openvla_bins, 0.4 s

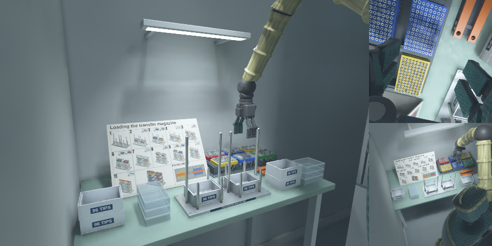R 300 53 1005, 1 98 18, 40 16 -90, 85. Base. Camera 423, 0 -98 -18

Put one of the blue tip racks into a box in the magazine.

135 170 156 128 128 128 192 128 128 128
